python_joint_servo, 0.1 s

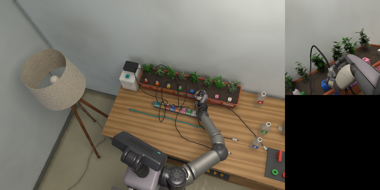R joints 74 45 77 77 -34 22 24, 690 -128 958, 57 77 -30, 80 -60 0, 2, tips 14 28 90, 15 48 92, 5 38 52, -8 36 46. Torso joints 821. Base. Camera -73 -231 2460, 38 27 -89, 33 -93 -15
arm.servo_j([1.297, 0.779, 1.348, 1.348, -0.598, 0.388, 0.422])
arm.gripper.move(0.002)
arm.move_thumb(0.014, 0.028, 0.090)
arm.move_index(0.015, 0.048, 0.092)
arm.move_middle(0.005, 0.038, 0.052)
arm.move_ring(-0.008, 0.036, 0.046)
torso.move(0.821)
base.move(0.000, 0.000, 0.000)

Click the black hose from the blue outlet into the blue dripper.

arm.servo_j([1.297, 0.778, 1.347, 1.347, -0.596, 0.390, 0.421])
arm.gripper.move(0.000)
arm.move_thumb(0.015, 0.036, 0.087)
arm.move_index(0.017, 0.040, 0.088)
arm.move_middle(0.006, 0.037, 0.053)
arm.move_ring(-0.008, 0.036, 0.047)
